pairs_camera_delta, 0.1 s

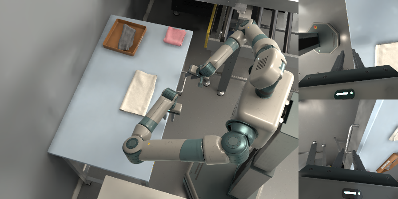R 262 -152 2069, -28 7 96, -90 -36 -24, 32. L 113 106 1828, 4 47 88, -96 -24 17, 32. Base. Camera 2609, -4 -47 -88

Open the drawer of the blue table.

R: position x=-9 y=+16 z=+40 rotation rx=+4.5 ry=+1.2 rz=+0.3 | L: position x=+0 y=+0 z=+0 | base forward=+0 left=+0 turn_left=+0.0
